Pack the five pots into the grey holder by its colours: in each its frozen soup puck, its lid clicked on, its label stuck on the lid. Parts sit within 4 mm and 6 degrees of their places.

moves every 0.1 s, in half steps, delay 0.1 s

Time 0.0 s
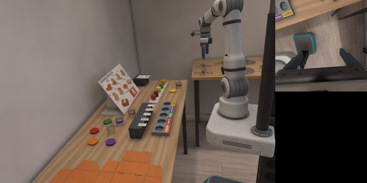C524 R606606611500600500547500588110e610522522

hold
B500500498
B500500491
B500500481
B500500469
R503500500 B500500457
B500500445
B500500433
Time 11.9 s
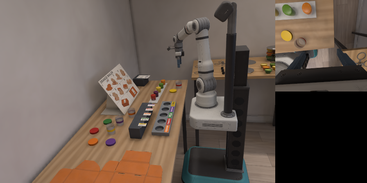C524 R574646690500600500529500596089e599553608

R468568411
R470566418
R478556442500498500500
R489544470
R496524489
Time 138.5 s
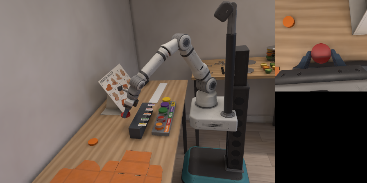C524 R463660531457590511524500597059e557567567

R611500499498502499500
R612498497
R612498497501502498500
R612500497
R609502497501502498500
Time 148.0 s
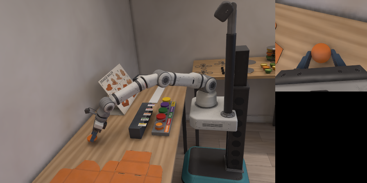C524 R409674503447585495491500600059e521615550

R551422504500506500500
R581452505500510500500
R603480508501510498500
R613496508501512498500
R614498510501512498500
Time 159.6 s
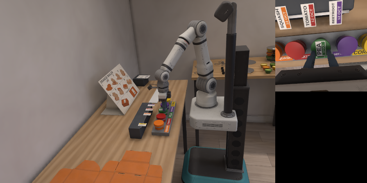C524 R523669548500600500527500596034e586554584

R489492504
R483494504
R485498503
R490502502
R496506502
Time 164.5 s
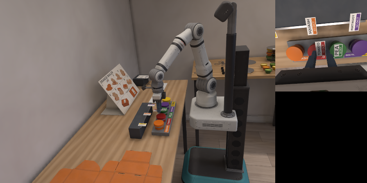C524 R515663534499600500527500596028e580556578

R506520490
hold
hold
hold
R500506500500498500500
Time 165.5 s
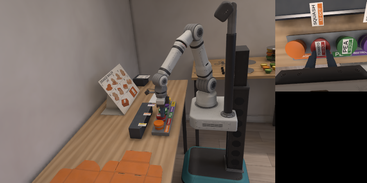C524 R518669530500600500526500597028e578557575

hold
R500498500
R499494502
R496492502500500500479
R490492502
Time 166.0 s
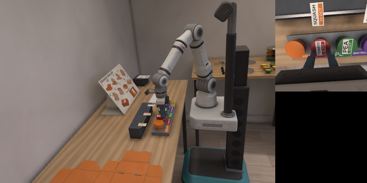C524 R517668530500600500525500597034e578557575

R485496503
R486500504
R489502504
R493504502
R497508500
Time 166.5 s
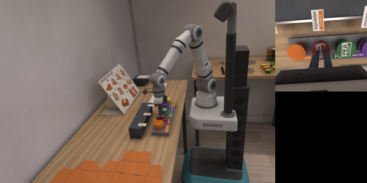C524 R514667530500600500525500597013e577557575

R500510500
R500510500
hold
R500506500
hold
hold
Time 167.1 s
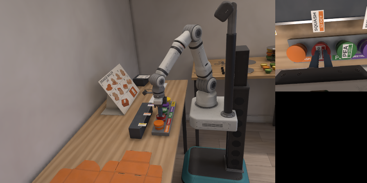C524 R514669530500600500525500597013e576557575

R500494500
R496478502
R476462506500502500500
R453456513
R429470519500504500500
R422488521500504500527
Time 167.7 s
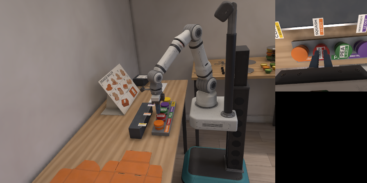C524 R509662532500600500526500596013e576557576

R439506517
R465516510
R486512504
hold
hold
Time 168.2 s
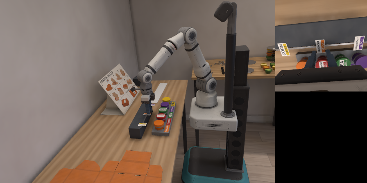C524 R497663535500600500528500596034e567560575

hold
hold
hold
R502508501
R500516500
R500522500
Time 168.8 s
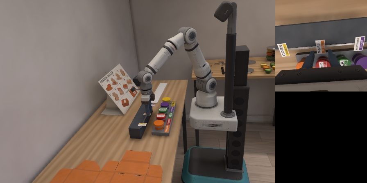C524 R497663535500600500528500596040e567560575

R500520500
R501512498
R500504500
R500500500
R500500500500500500485
hold
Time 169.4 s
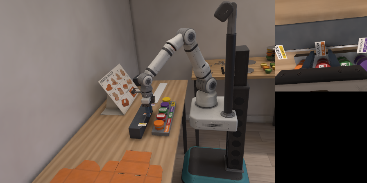C524 R497667535500600500528500596040e566561574

R500498500
hold
hold
hold
R500500500500500500496
hold
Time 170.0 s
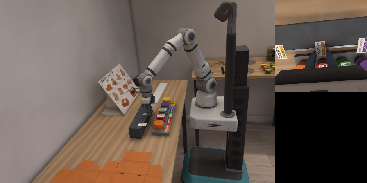C524 R497667535500600500528500596028e566561574

hold
R510494498
R518486494
R522478490
R521476481
R528480453
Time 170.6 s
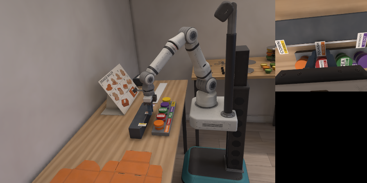C524 R500664534500600500528500596028e569560574

R540490424
R550502406
R548510408500498500500
R535520433
R518526463
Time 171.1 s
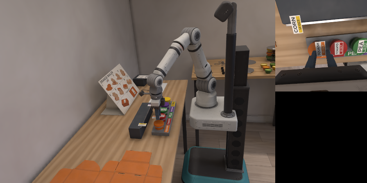C524 R511663514500600501527500596028e572560568

R506520487
hold
hold
hold
R502506501
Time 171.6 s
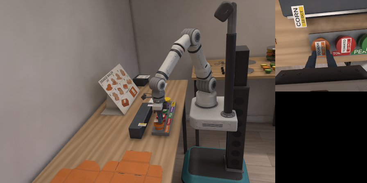C524 R512667511500600500527500596028e571562565

R503512500
R503510500
R500506500500500500510
R500502500500500500506
hold
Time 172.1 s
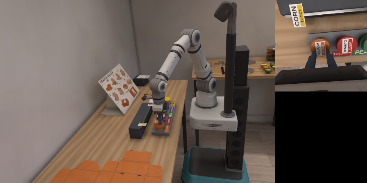C524 R512669511500600500527500596028e570562564

hold
R499498502
R499494502
R496492502500500500479
R490492502
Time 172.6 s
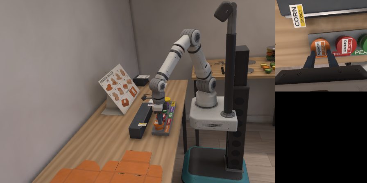C524 R512668511500600500527500596030e570562564

R483496504
R485500506
R489502504
R494504501
R497508500
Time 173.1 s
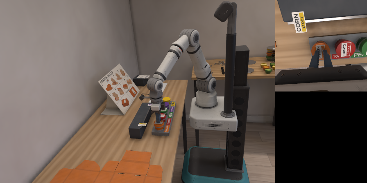C524 R509667512500600500527500596013e569562565

R500510500
R502508501
hold
hold
R500492500
R496476499
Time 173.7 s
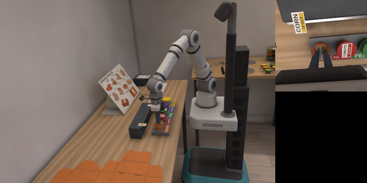C524 R509669512500600500527500596013e568563564

R471462491
R442458485500502500527
R416472479
R410488477
R432506482
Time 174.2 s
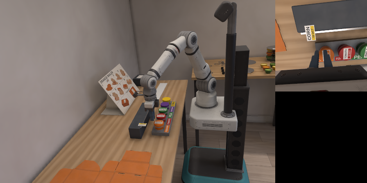C524 R498661509500600500528500596016e564565563

R461516488
R485512496
hold
hold
hold
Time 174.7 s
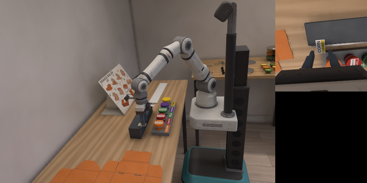C524 R488663506500600500528500596040e556571559

R500508500
R500518500
R500522500
R500518500
R500510500
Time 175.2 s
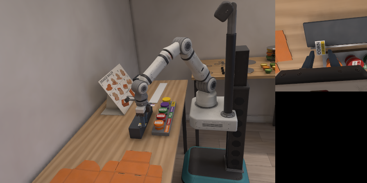C524 R488666506500600500528500596040e556571558

hold
hold
R500500500500500500485
hold
hold
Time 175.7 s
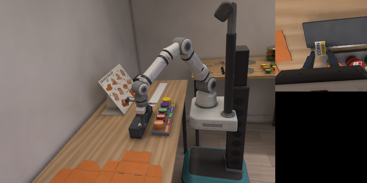C524 R488667506500600500528500596032e555571558

hold
hold
R500500500500500500496
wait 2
R508494499
R515488497
R520478498
R520476507
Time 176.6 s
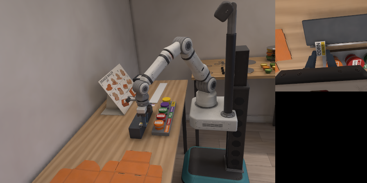C524 R490665506500600500528500596028e556571558

R527480533
R535486561
R544492584
R550498594
R553500596
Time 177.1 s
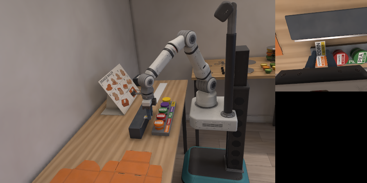C524 R499662519500600500528500596028e565564566

R551498598
R551498598
R551498598
R551498598
R551498598
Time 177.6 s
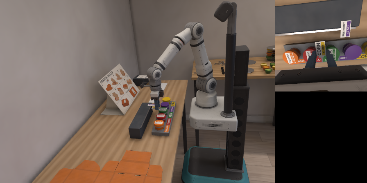C524 R512662545500600500528501596028e580555581

R551500598
R551500598
R551498598
R551498598
R548504595
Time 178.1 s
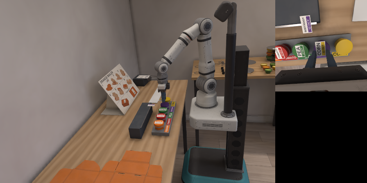C524 R524662567500600499528501596028e597552592

R543512586501498498500
R531522560
R516526531
R504518511
hold
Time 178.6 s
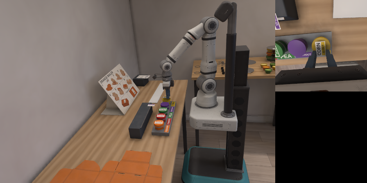C524 R534667585500600500527500596028e607552594

hold
R500500500
hold
R500506500500502500500
R500512500
R500510500
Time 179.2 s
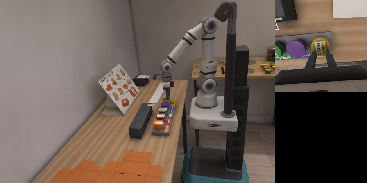C524 R534668585500600500528500596028e606552594

R500504500500500500510
R500502500500500500506
hold
hold
R500498500
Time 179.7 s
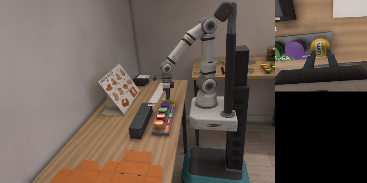C524 R534669585500600500528500596034e605552594

R497494500
R494492501500500500479
R489492504
R485496506
R485498506
